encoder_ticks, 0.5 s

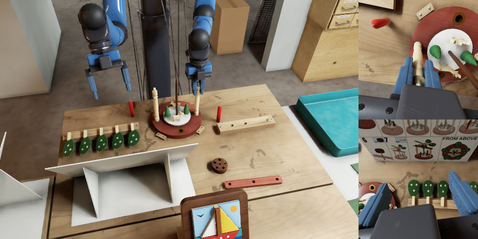R joints 21 28 105 9 -109 -16, 606 -379 1180, 43 0 -90, 0 -100 0, 94. L joints -30 24 83 -2 -102 19, 531 -35 1017, 9 -2 -100, -19 -98 0, 19. Torso joints 832. Base. Camera 1321 -444 1735, -65 27 -71, 38 92 0
2284,2368,3239,2152,811,1864,94,1709,2326,2990,2029,882,2260,19,832,0,0,2048

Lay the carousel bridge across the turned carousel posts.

2284,2368,3239,2152,810,1864,94,1709,2325,2989,2029,884,2261,40,832,0,0,2048
